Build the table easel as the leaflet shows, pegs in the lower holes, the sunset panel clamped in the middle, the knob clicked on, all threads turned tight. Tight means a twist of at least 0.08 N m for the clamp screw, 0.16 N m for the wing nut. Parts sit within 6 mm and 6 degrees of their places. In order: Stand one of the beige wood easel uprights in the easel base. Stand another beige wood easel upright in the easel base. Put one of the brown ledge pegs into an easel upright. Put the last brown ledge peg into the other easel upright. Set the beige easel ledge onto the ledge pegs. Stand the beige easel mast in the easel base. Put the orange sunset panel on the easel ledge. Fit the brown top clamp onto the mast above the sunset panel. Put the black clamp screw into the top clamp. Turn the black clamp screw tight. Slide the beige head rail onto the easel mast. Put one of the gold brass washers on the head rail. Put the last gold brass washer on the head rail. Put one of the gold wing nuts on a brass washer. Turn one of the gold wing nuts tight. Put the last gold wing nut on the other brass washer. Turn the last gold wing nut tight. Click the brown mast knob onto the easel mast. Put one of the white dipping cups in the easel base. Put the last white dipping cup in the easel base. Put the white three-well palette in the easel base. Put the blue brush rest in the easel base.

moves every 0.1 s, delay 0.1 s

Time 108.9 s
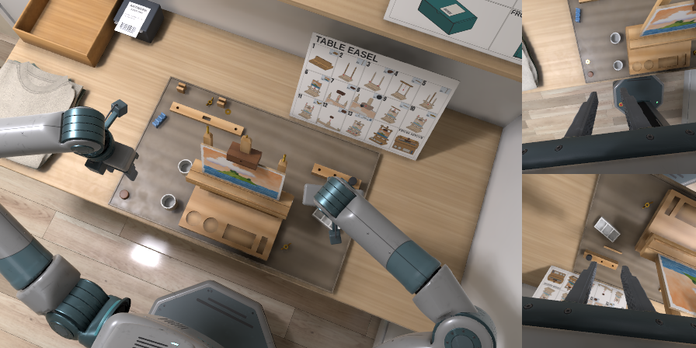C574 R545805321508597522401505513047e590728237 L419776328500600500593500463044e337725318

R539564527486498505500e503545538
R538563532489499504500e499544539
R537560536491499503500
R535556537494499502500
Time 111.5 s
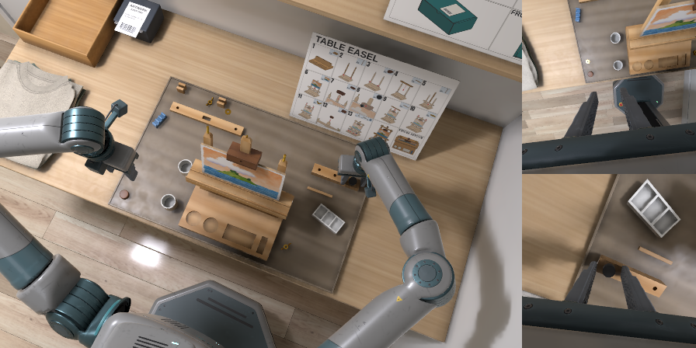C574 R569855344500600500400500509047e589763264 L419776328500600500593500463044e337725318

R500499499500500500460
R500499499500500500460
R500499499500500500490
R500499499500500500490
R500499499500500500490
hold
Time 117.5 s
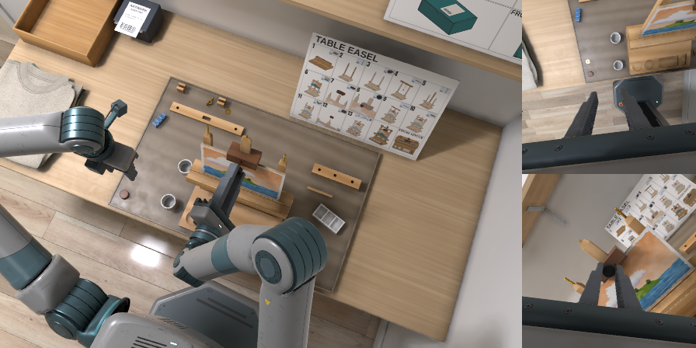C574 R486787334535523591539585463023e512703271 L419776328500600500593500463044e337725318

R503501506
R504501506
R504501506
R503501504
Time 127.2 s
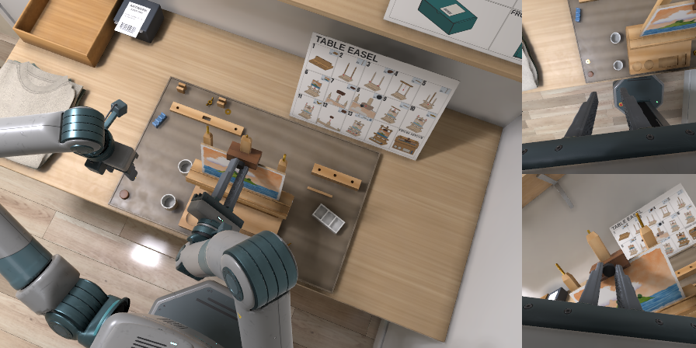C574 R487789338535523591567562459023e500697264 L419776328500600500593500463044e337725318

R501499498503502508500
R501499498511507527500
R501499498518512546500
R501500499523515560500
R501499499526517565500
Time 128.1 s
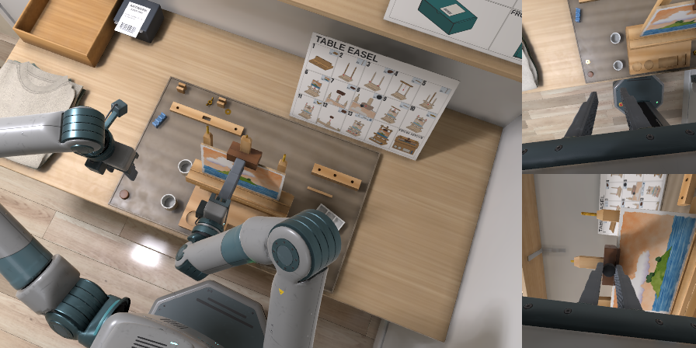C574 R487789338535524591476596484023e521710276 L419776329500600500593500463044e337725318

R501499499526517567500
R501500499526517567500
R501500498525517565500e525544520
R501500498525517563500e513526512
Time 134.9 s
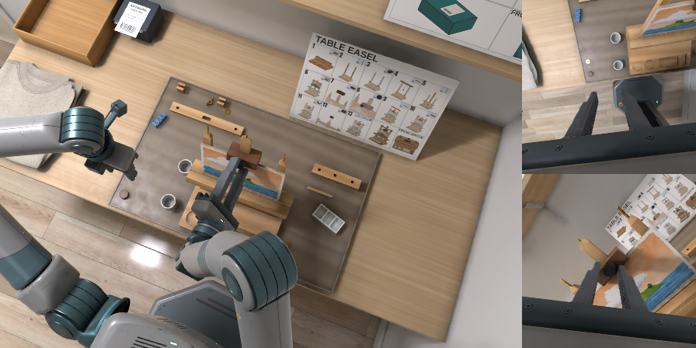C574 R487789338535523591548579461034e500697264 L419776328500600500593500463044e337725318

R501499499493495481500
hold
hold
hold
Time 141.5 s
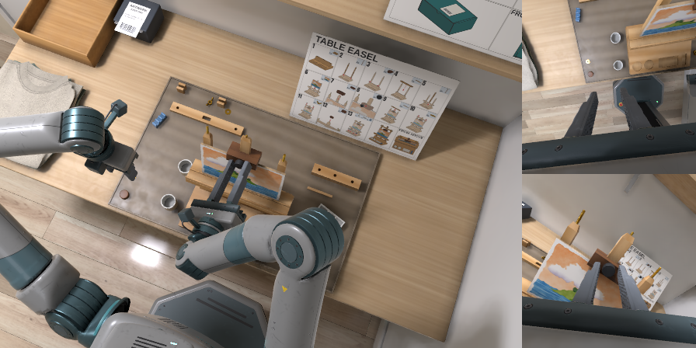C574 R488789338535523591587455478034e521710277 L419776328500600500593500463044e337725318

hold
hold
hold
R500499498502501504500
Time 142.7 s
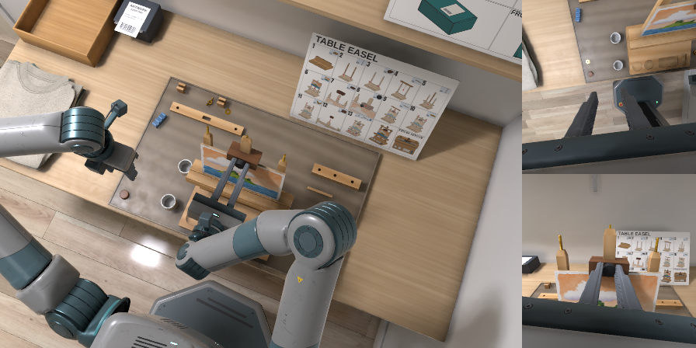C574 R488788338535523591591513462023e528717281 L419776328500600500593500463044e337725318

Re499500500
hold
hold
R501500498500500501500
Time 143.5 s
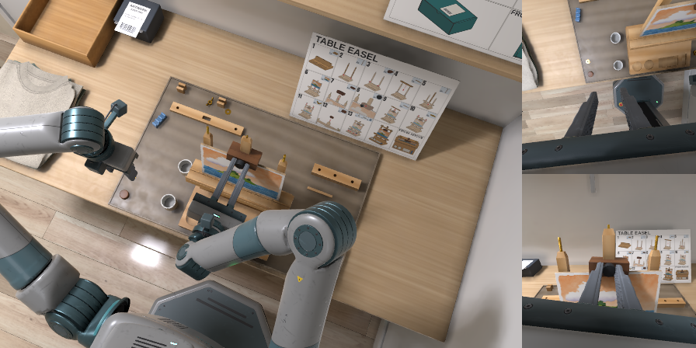C574 R488788338535523591591517461023e528718282 L419776328500600500593500463044e337725318

R500500499501501504500
hold
hold
hold
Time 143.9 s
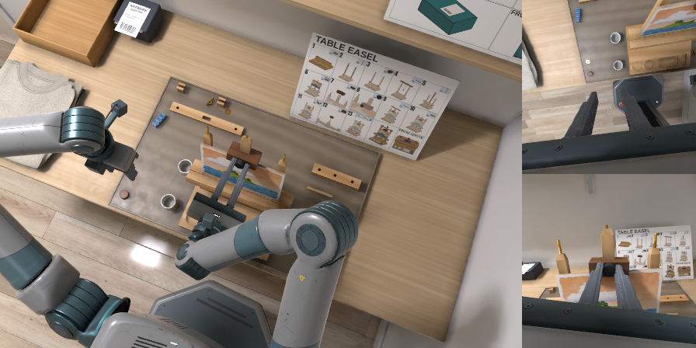C574 R488788338535523591589521460023e529719282 L419776328500600500593500463044e337725318

R501500498501500503500
R501500498501501504500
R501500498502501506500
R500500498502501506500
hold
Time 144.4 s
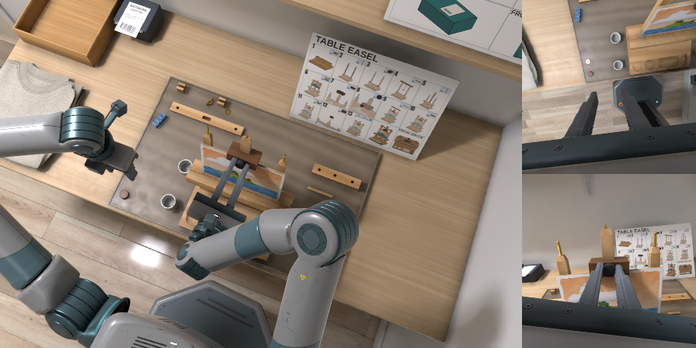C574 R488788338535523591588524460023e529719283 L419776328500600500593500463044e337725318

hold
hold
hold
R500499499500500500500
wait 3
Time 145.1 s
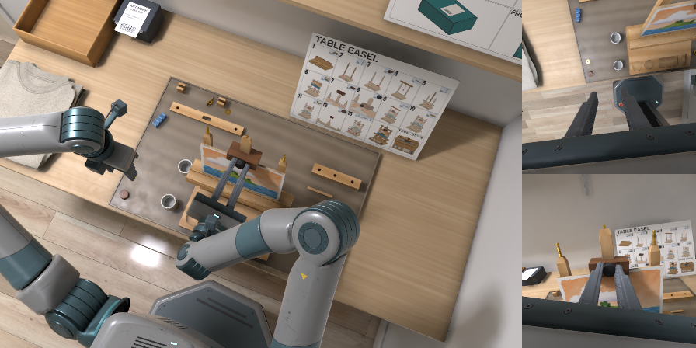C574 R488788338535522591588526460023e530720283 L419776328500600500593500463044e337725318

R501499498500500500511
hold
hold
hold
hold
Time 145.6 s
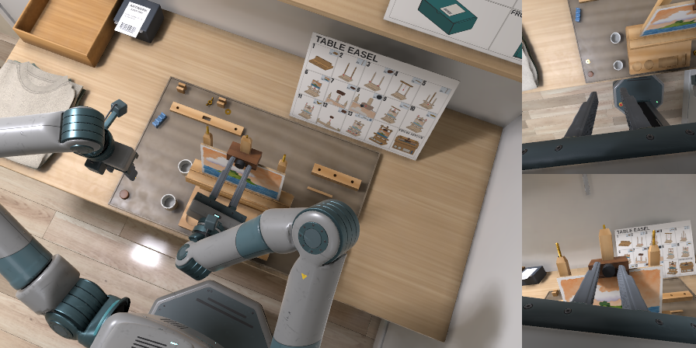C574 R488788338535522591588526460034e530720283 L419776328500600500593500463044e337725318

hold
R498498495500500501500 L503505503500503500500
R497496489 L507511510500507500500
R498490481497500502500 L513523521500514500500
R502483473492500503500 L519534531500521500500
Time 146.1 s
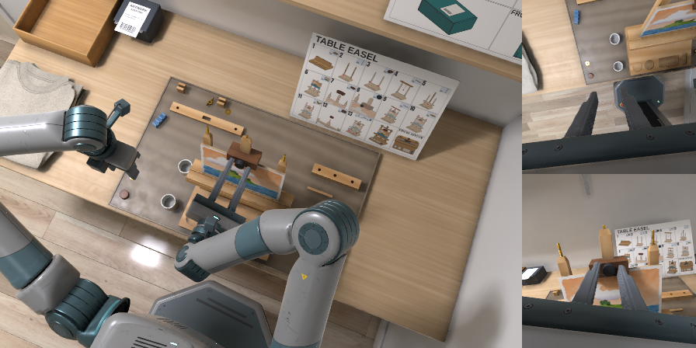C574 R487788336535523591587527460034e530720283 L420778330500600500591500460044e338726319

R513474466483500506500e544473461 L524545540500527500500e521520530
R524468460474500510500e568468441 L527551545500531500503e524522532
R539470457467500513500e586467419 L529553547501533500500e526524532
R549475454463500515500e595484413 L529554548501533499500e528526532
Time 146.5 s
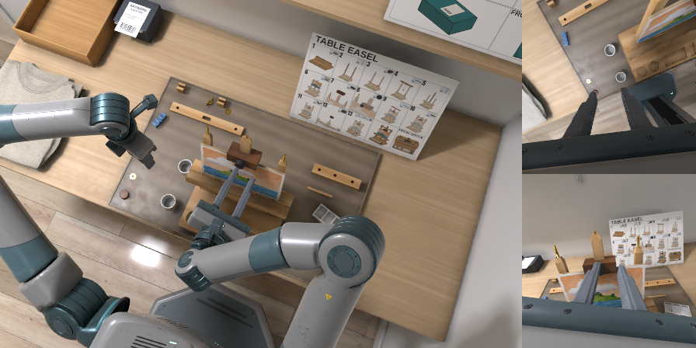C574 R491780327533542584586524454034e540713273 L427792343500600499576500435047e344731327

R556486452460499517500e597507419 L529555549501533499500e530528531
R560495449458499518500e592528431 L529556551501534499500e532529531
R562502446457499519500e581539442 L529557552501534499500e534529530
R561505441457499519500 L529557552501534499500
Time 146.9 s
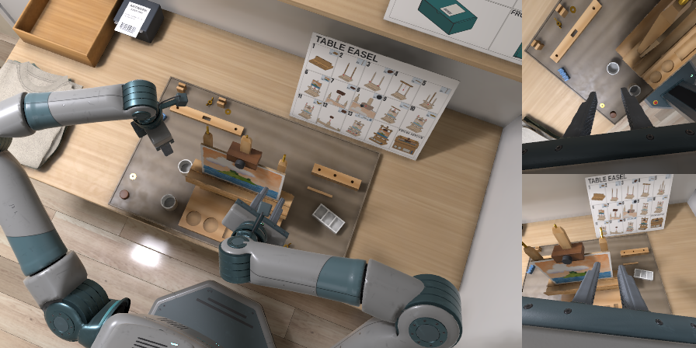C574 R510776312523578557582516445034e570711248 L436809359500600499547499412047e353739338

R554502437458500518500 L529557551502534499500
R545498436461500516500 L529556551502535499500
R532494445468500513500 L529556551502535499500e543533524
R521493458476499509500 L529556551501534500500
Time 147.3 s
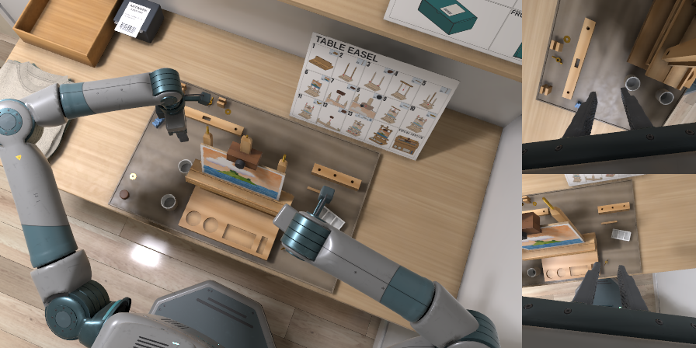C574 R527777293506598518580506440034e589723233 L446828376500600499511499401047e365749347

R511495474485500505500 L527554549501532500500
R506497486 L525550546501530499500
L520540536502524499500
R500499497498500500500 L515529526502518499500
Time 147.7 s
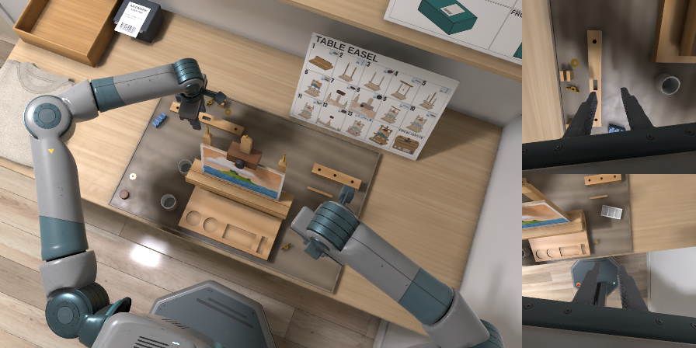C574 R531775285500600501580501440034e593727230 L454845392499600498476498403047e379760353

L509516515502511499500
hold
hold
hold
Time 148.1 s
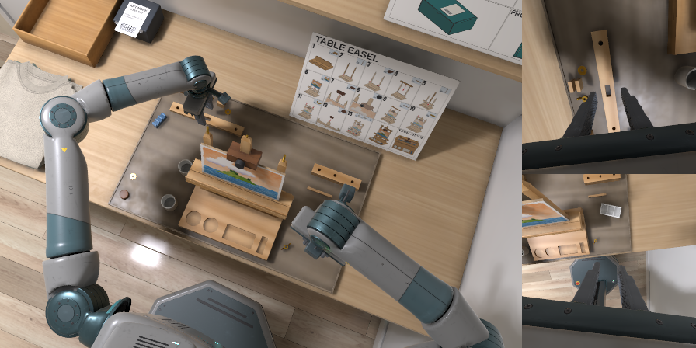C574 R531775285500600500580500440034e593727230 L457851397500600499464499407047e385766355

L500499500
hold
hold
hold
R499500499 L499499500
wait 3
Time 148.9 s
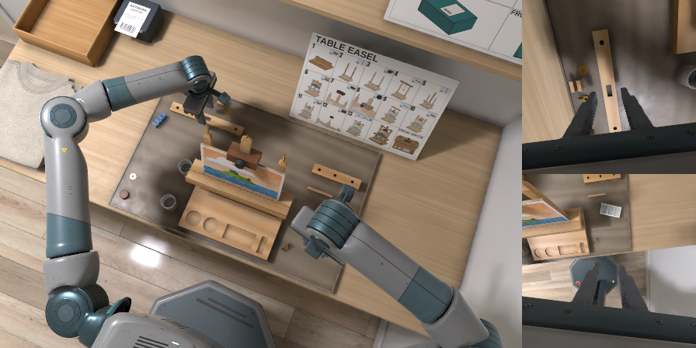C574 R531776285500600500580500440034e593727230 L457851397500600500464500407047e385766355

L499502499
L499507499e505501501
L500514499e504506501
L500520499e506509502
L500522499
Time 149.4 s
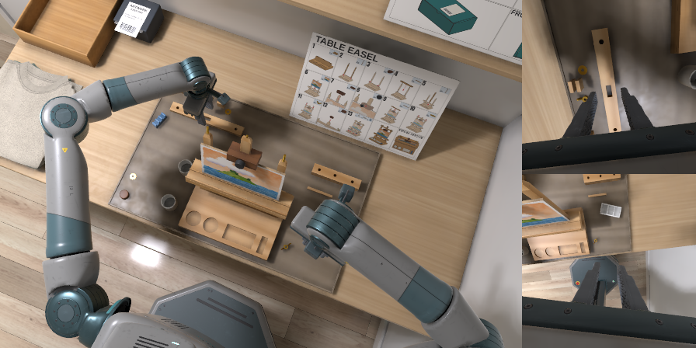C574 R531775285500600500580500440034e593727230 L457853397500600500464500407047e385766355

L500521499
L499516499
L500510499
hold
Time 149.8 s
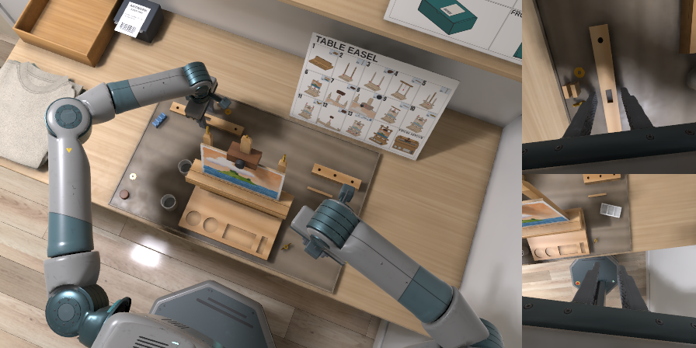C574 R531776285500600500580500440034e593727230 L457860397500600500464500407047e386770356

hold
hold
L499499499500500500460
L499499499500500500460
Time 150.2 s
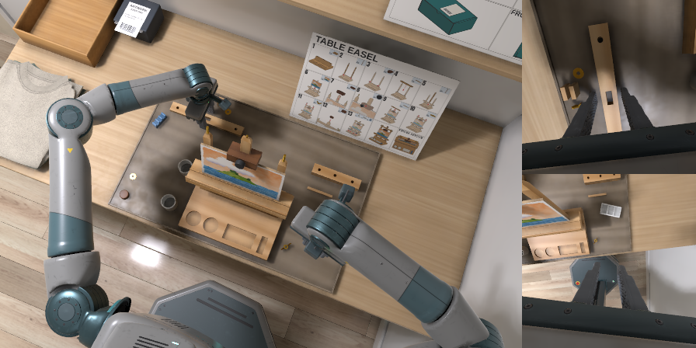C574 R531776285500600500580500440034e593727230 L457861397500600500464500407047e386771356

L499499499500500500468
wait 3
L500494498
L501487498
L504473495
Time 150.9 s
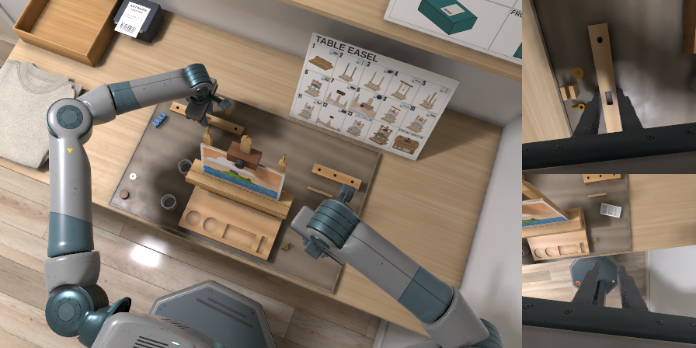C574 R531776285500600500580500440034e593727230 L457861397500600500464500407029e386771356

L508458492499500501500
L514442487498500501500e512472497
L520431483497500501500e517465495
L523424479497500501500e520462494
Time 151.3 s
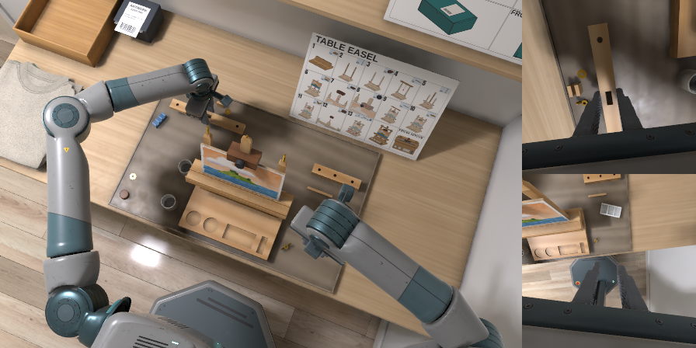C574 R531776285500600500580500440034e593727230 L459851396500600499464499407029e386765355

L525422476497500502500e523461492
L526420474497500502500e526462491
L526420473497500501500e528462490
L525421472497500501500e528462488
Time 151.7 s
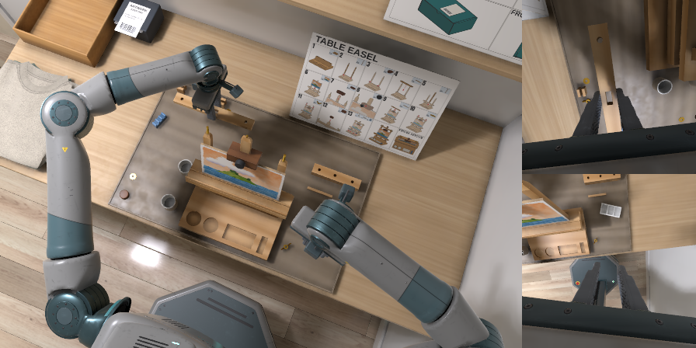C574 R531775285500600500580500440034e593727230 L467826389498600496464496407029e392752353

L525421471497500501500e528463486
L524422470497500501500e531464485
L524423468497500501500e532465483
L524424465497500501500e533465481
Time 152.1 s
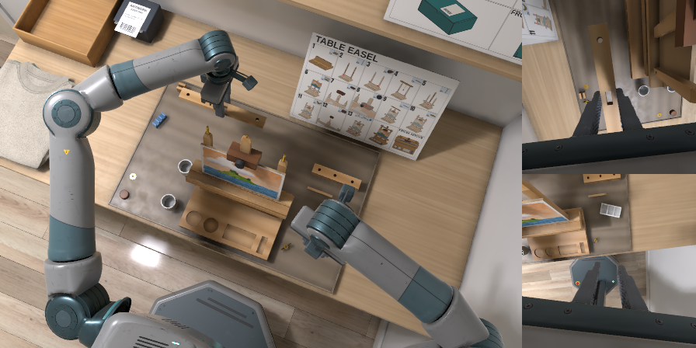C574 R531776285500600500580500440034e593727230 L475801380497600493464493407029e400740349

L524426462e533465479
L524430457498500501500e532466478
L523438452497500501500e530470478
L522453449495500502500e529477481
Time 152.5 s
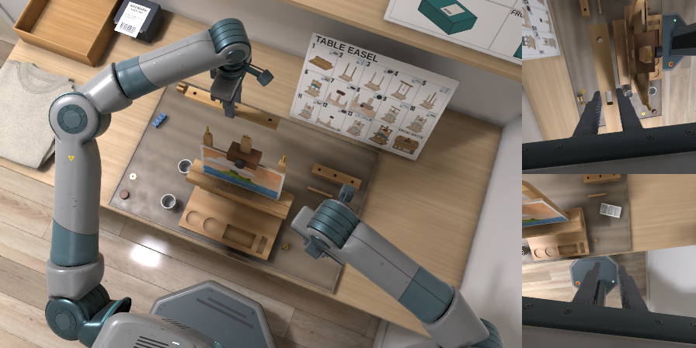C574 R531776285500600500580500440034e593727230 L483778369496599490464490407029e409728342

L519470450493500503500
L516487460492500503500
L511497472493500503500
L506501485495500502500
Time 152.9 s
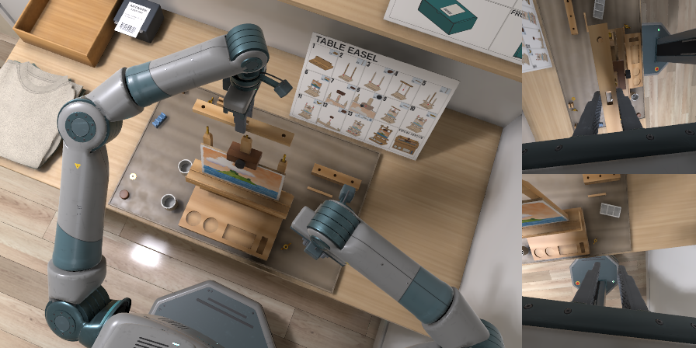C574 R531776284500600500580500440034e593727230 L491766354494599485465483408029e417722337

hold
hold
hold
hold
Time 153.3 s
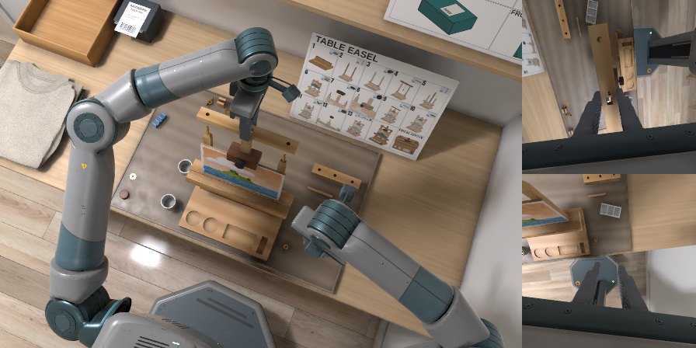C574 R531776285500600500580500440034e593727230 L492766350492598480465479409029e420722337

L498500499
hold
hold
L499499499
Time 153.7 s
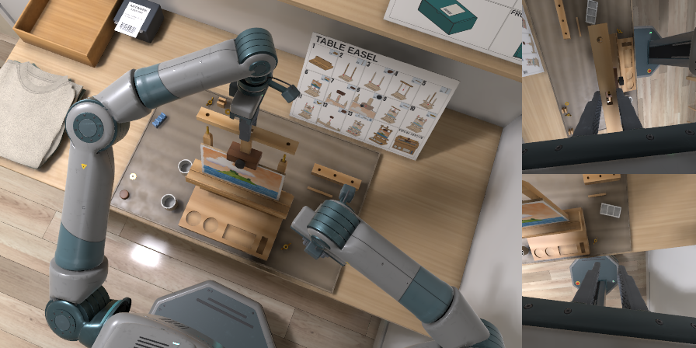C574 R531776285500600500580500440034e593727230 L492766350492598480465479409029e420723337

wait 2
L499501499
L498504498
L497508497
L497513496
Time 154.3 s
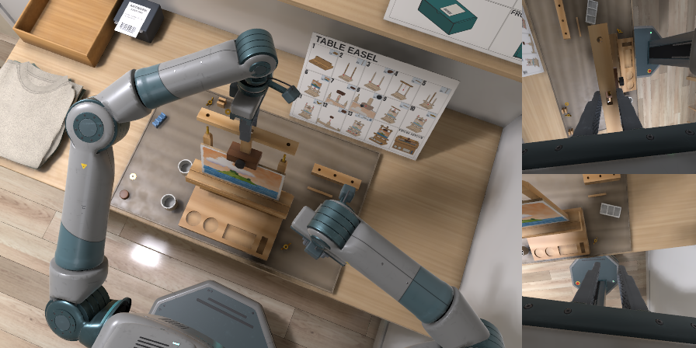C574 R531776285500600500580500440034e593727230 L492767350492598480465479409029e420723337

L497516496
L497518496500501499500e495507506
L497518496e494506505
L496517496
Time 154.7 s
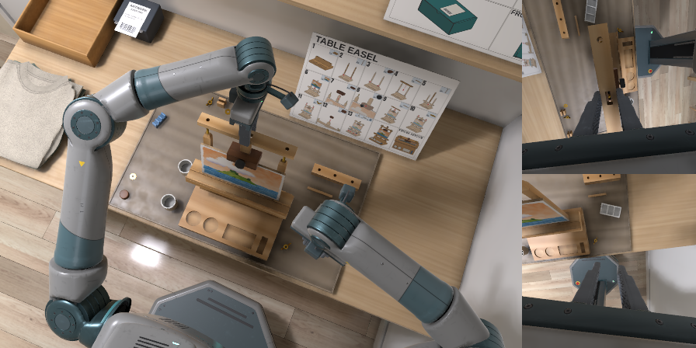C574 R531776285500600500580500440034e593727230 L492773349492598480465479409029e418725339

L497517495
L497518495
L498518495
L497516496
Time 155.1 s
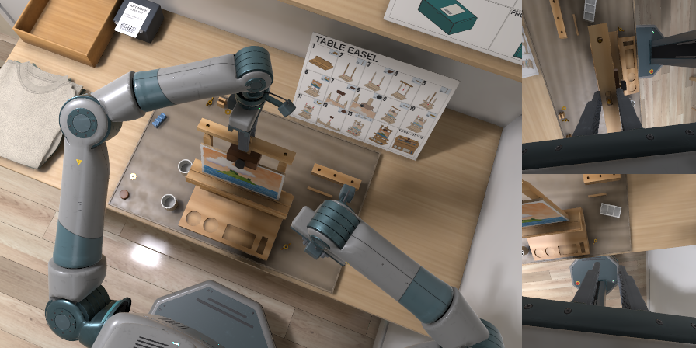C574 R531776285500600500580500440034e593727230 L491778348493598481464479409029e415726340

L498511497
L498507498
hold
hold
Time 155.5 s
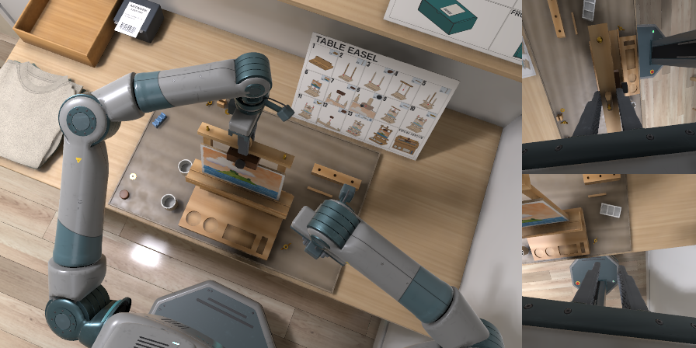C574 R531776285500600500580500440034e593727230 L491782347493598480464479409029e414728342

hold
L499500499500500500519
hold
hold
hold
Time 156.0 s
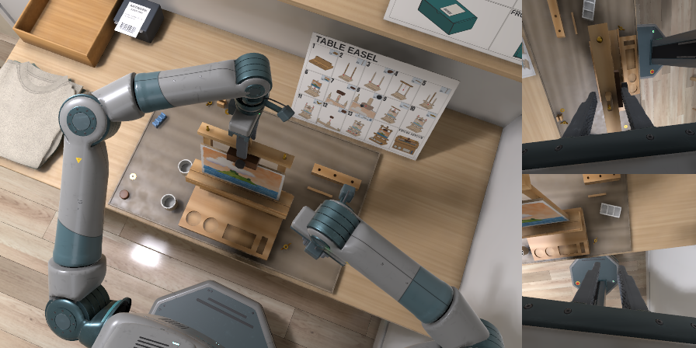C574 R531776285500600500580500440034e593727230 L491783347492598480464479409048e414729342

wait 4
L498499499
hold
hold
hold
L499495500
L499489501
L501478503
L501469506e512489491
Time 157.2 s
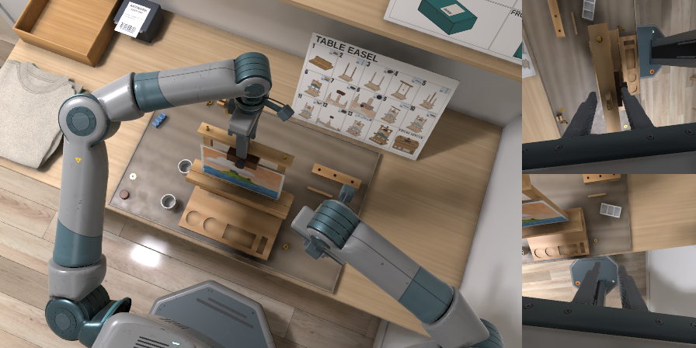C574 R531776285500600500580500440034e593727230 L491782347492598480464479409048e414728342

L499462514501500499500e513487490
L493460524502501499500e511488490
L485466538503503498500e506494495
L477477551505506497500e501495497
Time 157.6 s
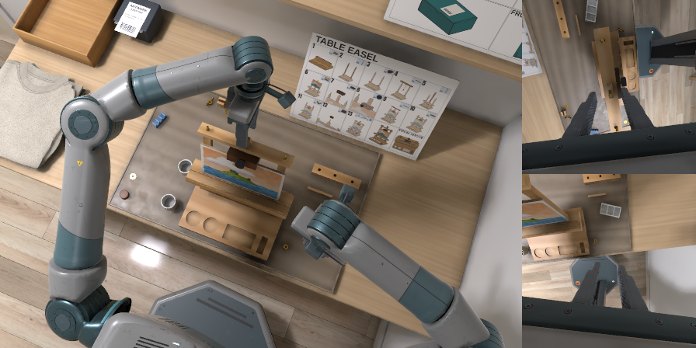C574 R531776284500600500580500440034e593727230 L491771351493598481464480409048e416724339

L472499560505511496500e494502503
L471520561505516496496e489513510
L475544554504521496500e484525518
L480562543503524496500e482535524
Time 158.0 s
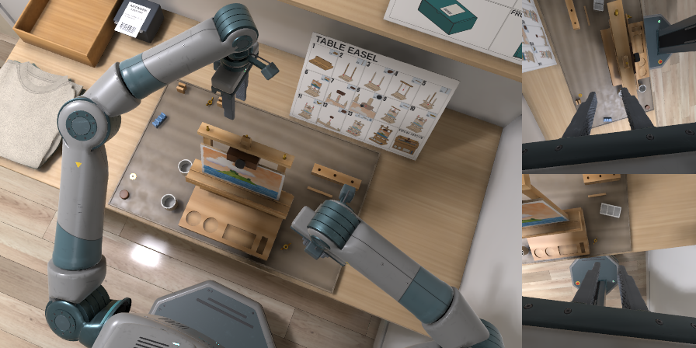C574 R531776285500600500580500440034e593727230 L484768368495599486454485412044e415724339

L486575532502525496500e481541526
L491582523501524497500e483545524
L494585518501523497500e487545522
L496586516501521497500e490547520
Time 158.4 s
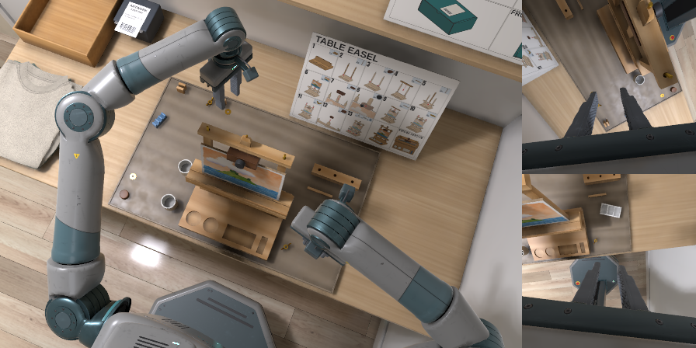C574 R531776285500600500580500440034e593727230 L478790381496599489432489427044e408736346

L496586517501520497500e493548518
L496586519502518497500e494549516
L495584525503516497500e498548514
L494581530504514497500e499546511
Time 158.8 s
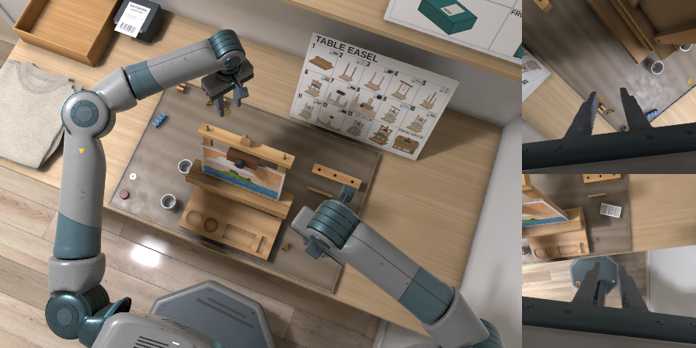C574 R531776285500600500580500440034e593727230 L477818387496599491417491445044e405750352

L492574535505511497500
L491566537506508497500
L492550533506505497500
L493534526506503497500
